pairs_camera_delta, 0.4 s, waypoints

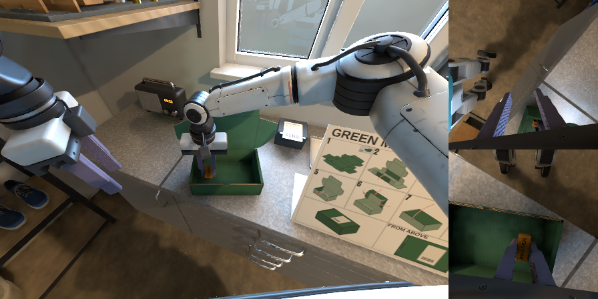R -56 80 552, 1 68 73, -100 1 0, 24. L -242 59 339, 6 64 77, -42 -68 60, 50. Base. Head -5 47. Camera 503, 0 -68 -73

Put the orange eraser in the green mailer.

R: position x=+2 y=+18 z=+22 rotation rx=+0.4 ry=-0.2 rz=+0.1 grip=-10 | L: rotation rx=-0.1 ry=-0.2 rz=-0.2 | base forward=+0 left=+0 turn_left=+0.0
